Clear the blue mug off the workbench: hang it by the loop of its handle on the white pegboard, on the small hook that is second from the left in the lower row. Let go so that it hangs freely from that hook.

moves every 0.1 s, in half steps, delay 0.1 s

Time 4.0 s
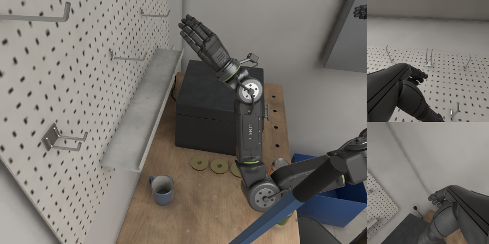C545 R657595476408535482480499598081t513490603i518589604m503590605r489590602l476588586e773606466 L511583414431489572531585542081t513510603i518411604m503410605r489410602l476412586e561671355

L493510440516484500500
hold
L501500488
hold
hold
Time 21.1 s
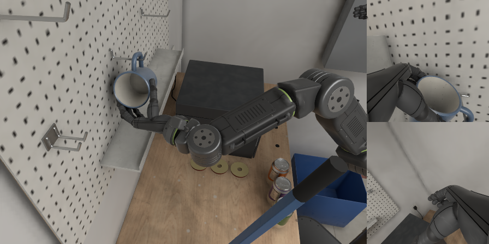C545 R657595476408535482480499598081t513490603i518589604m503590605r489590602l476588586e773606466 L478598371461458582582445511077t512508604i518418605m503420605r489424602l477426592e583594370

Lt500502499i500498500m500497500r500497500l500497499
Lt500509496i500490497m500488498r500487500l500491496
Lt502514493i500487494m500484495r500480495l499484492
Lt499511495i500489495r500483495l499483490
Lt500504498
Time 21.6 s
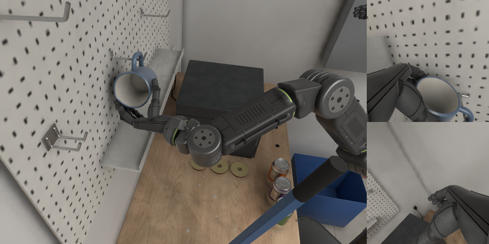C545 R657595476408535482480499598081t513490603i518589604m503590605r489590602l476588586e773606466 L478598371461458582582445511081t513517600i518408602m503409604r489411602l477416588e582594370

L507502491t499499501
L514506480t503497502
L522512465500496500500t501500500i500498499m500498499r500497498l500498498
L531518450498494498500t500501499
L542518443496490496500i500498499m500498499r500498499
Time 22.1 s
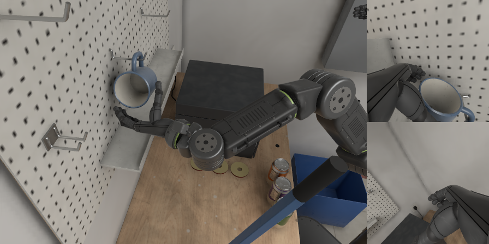C545 R657595476408535482480499598081t513490603i518589604m503590605r489590602l476588586e773606466 L479600369460458582582445511081t514519599i518403599m503402600r489401597l476405580e583593369

L554514440491486495500l500498498e534472496
L559510447492484497500
L558506457494488497500
L547504473
L528502485
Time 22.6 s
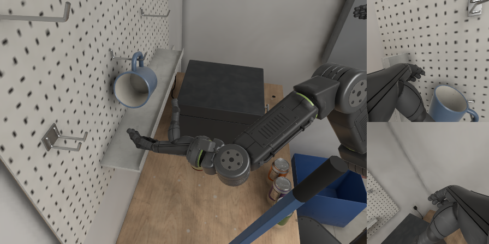C545 R657595476408535482480499598081t513490603i518589604m503590605r489590602l476588586e773606466 L489603357452463579579443522081t513521598i518401598m503400599r489399596l477405580e590588369

hold
hold
hold
hold
hold
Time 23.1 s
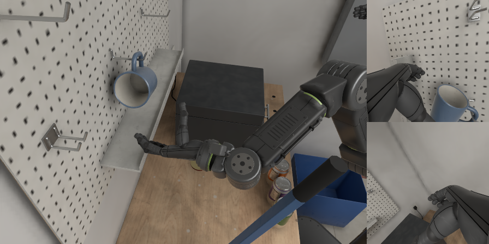C545 R657595476408535482480499598081t513490603i518589604m503590605r489590602l476588586e773606466 L492604356451463579579443522081t513521598i518401598m503400599r489399596l477405580e591587369

hold
hold
L502498500
hold
L502498500
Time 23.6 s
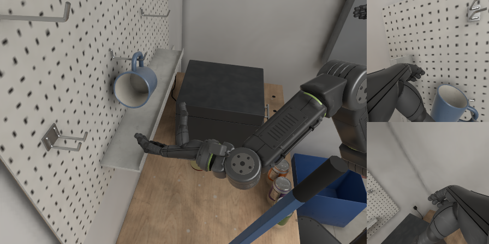C545 R657595476408535482480499598081t513490603i518589604m503590605r489590602l476588586e773606466 L492604356451463579579443522081t513521598i518401598m503400599r489399596l477405580e591587369

hold
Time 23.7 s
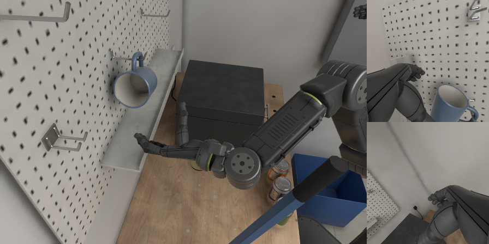C545 R657595476408535482480499598081t513490603i518589604m503590605r489590602l476588586e773606466 L492604356451463579579443522081t513521598i518401598m503400599r489399596l477405580e591587369

hold
hold
hold
hold
hold
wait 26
done
